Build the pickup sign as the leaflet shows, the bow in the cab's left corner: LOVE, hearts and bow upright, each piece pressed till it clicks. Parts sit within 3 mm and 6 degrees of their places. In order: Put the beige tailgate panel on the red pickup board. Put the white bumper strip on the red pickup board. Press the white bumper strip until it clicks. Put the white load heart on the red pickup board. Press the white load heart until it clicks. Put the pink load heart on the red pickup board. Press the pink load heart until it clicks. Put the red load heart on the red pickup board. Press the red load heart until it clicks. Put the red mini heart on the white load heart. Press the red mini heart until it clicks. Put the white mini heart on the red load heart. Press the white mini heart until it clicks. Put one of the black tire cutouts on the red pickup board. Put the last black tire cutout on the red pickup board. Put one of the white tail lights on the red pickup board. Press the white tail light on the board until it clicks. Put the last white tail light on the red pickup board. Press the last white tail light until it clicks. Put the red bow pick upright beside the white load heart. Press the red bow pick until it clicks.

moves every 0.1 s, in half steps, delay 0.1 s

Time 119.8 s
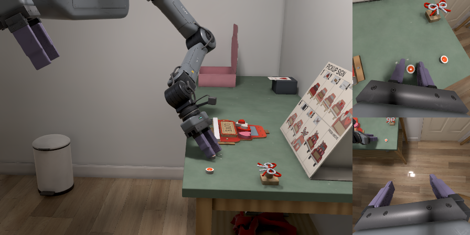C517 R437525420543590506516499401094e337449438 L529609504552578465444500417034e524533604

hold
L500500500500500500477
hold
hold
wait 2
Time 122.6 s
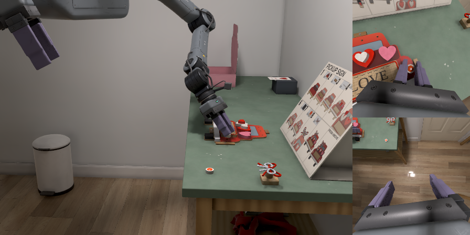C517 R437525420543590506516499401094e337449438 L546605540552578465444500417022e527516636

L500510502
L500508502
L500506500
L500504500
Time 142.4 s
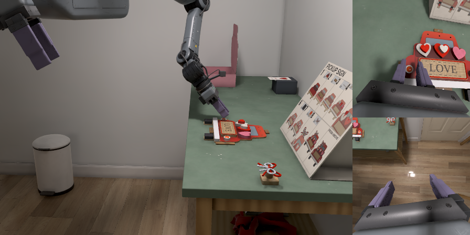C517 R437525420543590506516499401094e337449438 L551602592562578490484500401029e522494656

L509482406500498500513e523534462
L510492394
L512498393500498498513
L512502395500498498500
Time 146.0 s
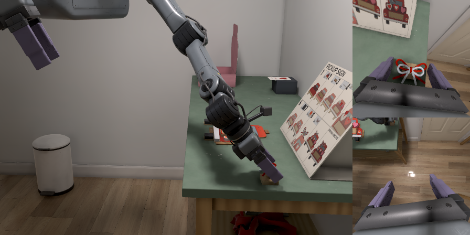C517 R437525420543590506516499401094e337449438 L565605466567574495493499400086e511525548

hold
hold
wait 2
L500486500
L502472504
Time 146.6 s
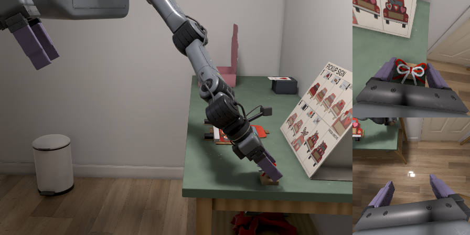C517 R437525420543590506516499401094e337449438 L565605466567574495493499400078e511525548

L505462518
L507462541
L513474569
L517490592e536526605
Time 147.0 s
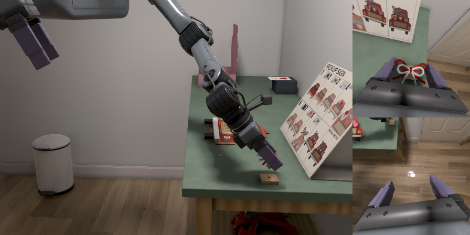C517 R437525419543590506516499401094e337449438 L566597470567574495493499400078e517527558

L518498602
L516502604
L518500604
L518502602
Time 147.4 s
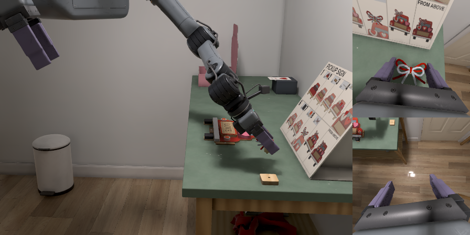C517 R437525420543590506516499401094e337449438 L569596491567574495493499400078e525531581

L518502602
L518502602
L518500602
L516500600500502500500
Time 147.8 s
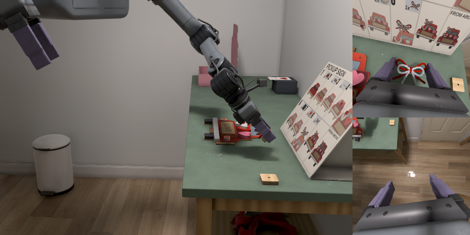C517 R437525420543590506516499401094e337449438 L573596514567574495493499400078e527530603

L518500600
L518502602e493472588
L518502602e490468583
L516502602
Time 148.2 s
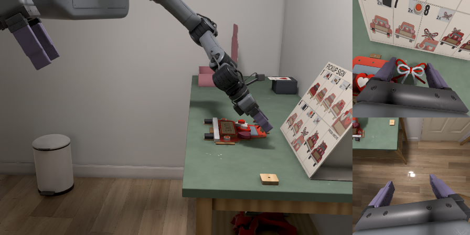C517 R437525420543590506516499401094e337449438 L577596534567574494492499400078e527524624

L518498602
L518500602
L516510600
L515518591
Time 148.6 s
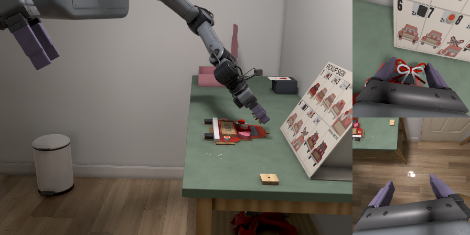C517 R437525420543590506516499401094e337448438 L581596559567574494492499400078e525514641

L511526569
L509530545
L504522520
L500512504
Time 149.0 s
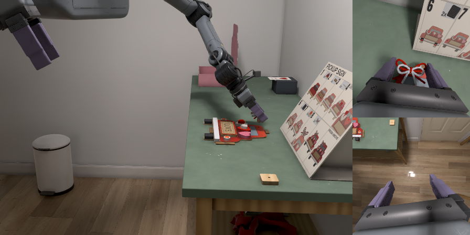C517 R437525420543590506516499401094e337449438 L583601575567574494492499400078e524507648

L500506498
hold
hold
L500504500500502500500
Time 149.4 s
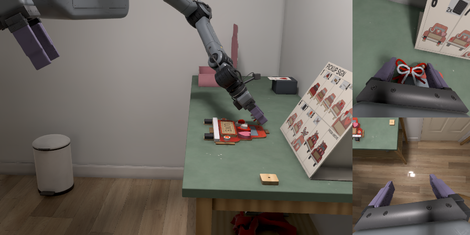C517 R437525420543590506516499401094e337449438 L583603576567574494492499400078e524508647

L500510500
L500510502500502500500
L498508502
L500508502
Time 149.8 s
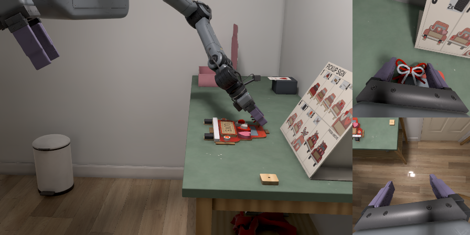C517 R437525420543590506516499401094e337449438 L583605576567574493491499400078e524508647

L500506500
hold
hold
L498504500498500498500
L498504500498500498513
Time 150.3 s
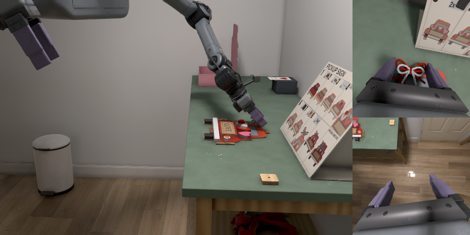C517 R437525420543590506516499401094e337449438 L584605576567574493491499400078e524509647

L500502500
hold
hold
hold
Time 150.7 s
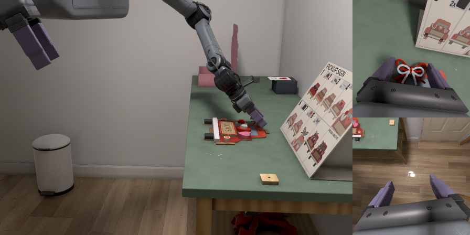C517 R437525420543590506516499401094e337449438 L583606576568573493491499400090e523509647

hold
L500496498
L496476500502500500500
L492456501504498502500
L494466504
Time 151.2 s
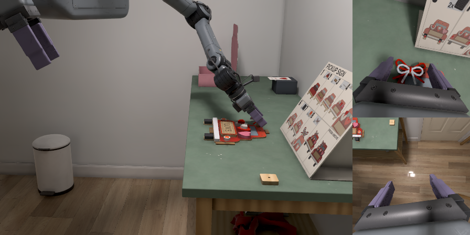C517 R437525419543590506516499401094e337449438 L583604575568573493491499400091e524508648

L498490500
hold
L500500498500500500460
L500500500500500500460
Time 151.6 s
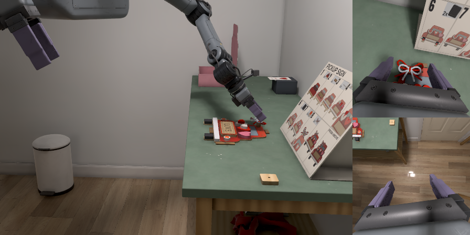C517 R437525420543590506516499401094e337449438 L582600576567574495492500400091e524506649

L500500500500500500460
L500500500500500500460
L500500500500500500460
L500500500500500500460
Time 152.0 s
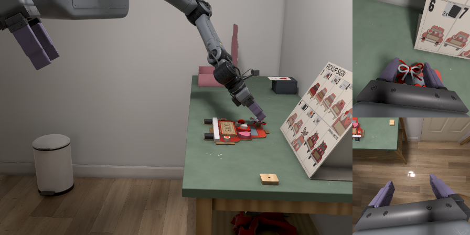C517 R437525420543590506516499401094e337449438 L582600576567574495492500400057e524506649

L500500500500500500460
L500500500500500500460
L500500500500500500468
hold
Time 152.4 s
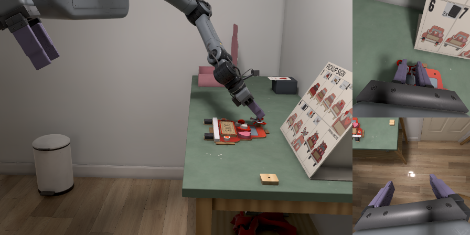C517 R437525420543590506516499401094e337449438 L582600576567574495492500400018e524506649

hold
hold
L500502500
L502512500
L502522500
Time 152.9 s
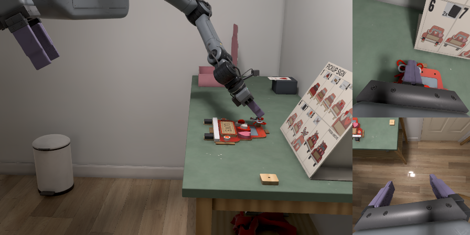C517 R437525420543590506516499401094e337449438 L582600576567574495492500400000e524506649

L502522500
L502524500500500500500
L502524500
L502522502
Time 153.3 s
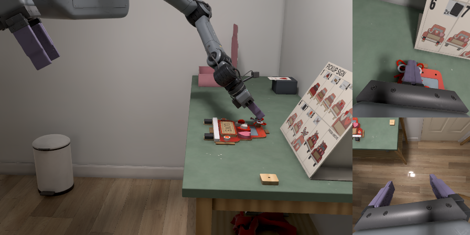C517 R437525420543590506516499401094e337448438 L582601576568573494492500400000e524507648

L500510502
L498498502502500502540
L498494502500500502540
L498494500500500500540
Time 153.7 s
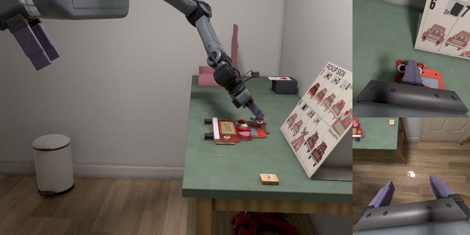C517 R437525420543590506516499401094e337449438 L582601576568574495492500400000e524507648

L500498500500500500540
L500500498500500500540
L500500500500500500540
L500500500500500500540
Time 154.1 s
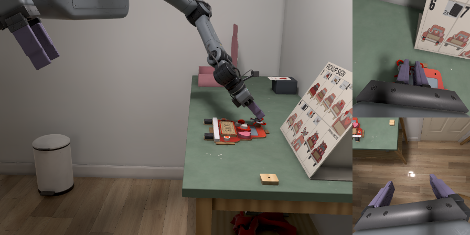C517 R437525420543590506516499401094e337449438 L582600576567574495492500400023e524506649

L500500500500500500540
L500500500500500500539
hold
hold
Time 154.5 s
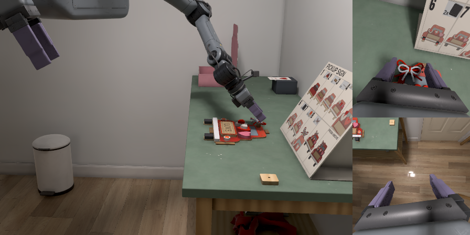C517 R437525420543590506516499401094e337449438 L582600576567574495492500400081e524506649

hold
L502504500
L506522500
L508540499
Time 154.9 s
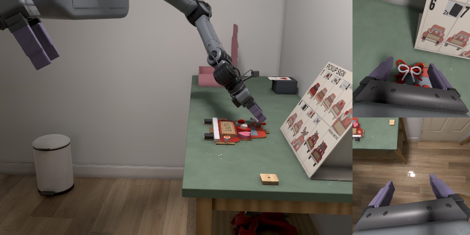C517 R437525420543590506516499401094e337449438 L582601576567574495492500400091e524506648

L504530498
hold
hold
L500500500500500500477
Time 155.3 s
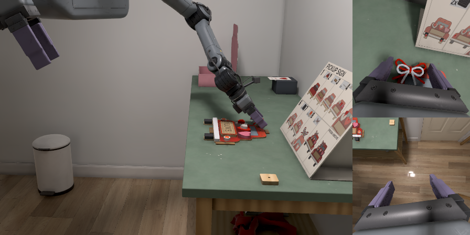C517 R437525420543590506516499401094e337449438 L583606576567574495492500400091e523510646

hold
hold
hold
hold
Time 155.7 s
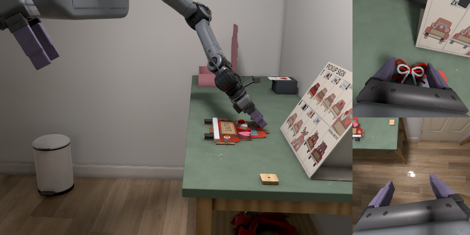C517 R437525420543590506516499401094e337449438 L583606576567574495492500400079e523510646

hold
L500500500500500500490
L500496500
L500494500
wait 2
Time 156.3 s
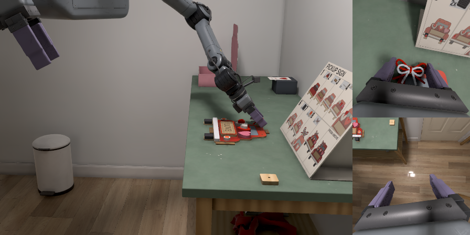C517 R437525420543590506516499401094e337449438 L583606576567574495492500400078e523510646

hold
L500502500
L500504500500500500513
L500504500
hold
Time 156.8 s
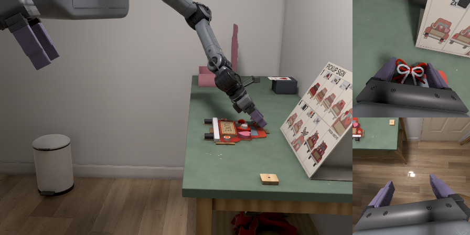C517 R437525420543590506516499401094e337449438 L583606576567574494492500400078e523510646

hold
hold
hold
L500498500
L500486500
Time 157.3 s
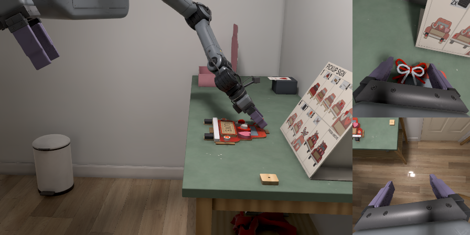C517 R437525420543590506516499401094e337449438 L583606576567574494492500400091e523510646

L500472500
L492456495
L479444488
L454444472
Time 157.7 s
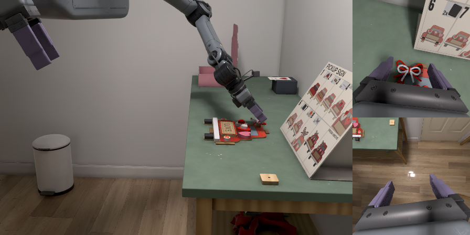C517 R437525420543590506516499401094e337449438 L582599575567574494492500400091e524507648

L431450461
L420456452
L418458451
L418458449
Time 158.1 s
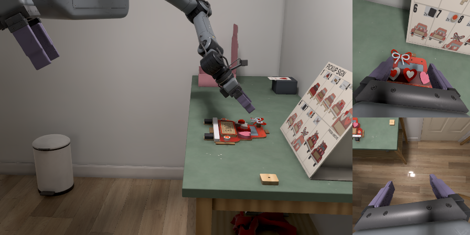C517 R437525420543590506516499401094e337449438 L567588566567574494492500400091e524505650

L418458451500500500503
L420458452
L423460454
L437468463
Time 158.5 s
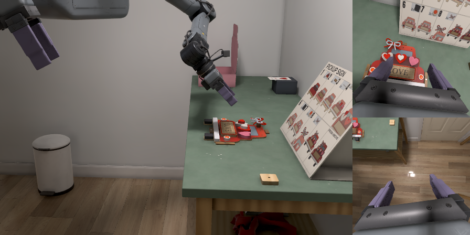C517 R437525420543590506516499401094e337449438 L549578555567574494492500400094e527507644

L454478472
L477490486
hold
hold
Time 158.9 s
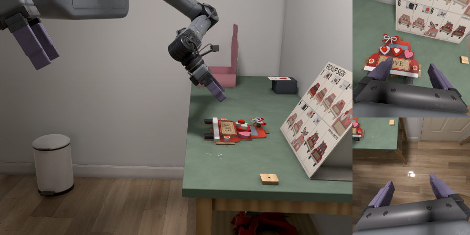C517 R437525419543590506516499401094e337449438 L540574550567574494492500400094e530511637

L500500500
hold
hold
hold
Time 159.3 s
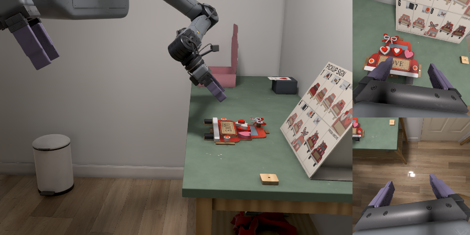C517 R437525420543590506516499401094e337449438 L540574550567574494492500400094e530511637

hold
hold
hold
hold
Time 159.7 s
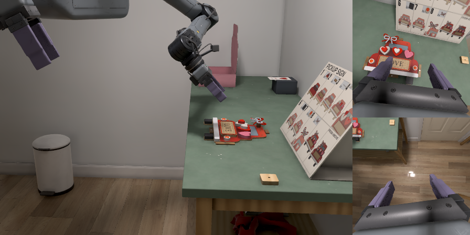C517 R437525420543590506516499401094e337449438 L540574550567574494492500400094e530511637

done
